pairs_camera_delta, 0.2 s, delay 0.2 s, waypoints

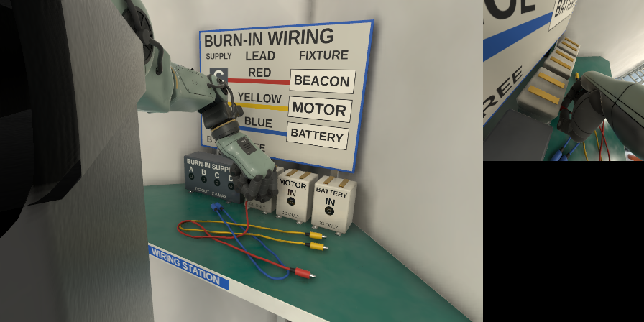R 27 91 717, -4 89 46, 79 31 -53, 0, tips 20 44 128, 25 67 131, 8 54 76, -14 52 67. Base. Camera 327, 2 -96 -28

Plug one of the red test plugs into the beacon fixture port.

position x=+4 y=-2 z=+6 rotation rx=+0.2 ry=+0.2 rz=+0.3 thumb thumb_x=+6 thumb_y=+21 thumb_z=-12 index index_x=+5 index_y=-21 index_z=-14 middle middle_x=+0 middle_y=+0 middle_z=+0 ring ring_x=+0 ring_y=+0 ring_z=+0 | base forward=+0 left=+0 turn_left=+0.0
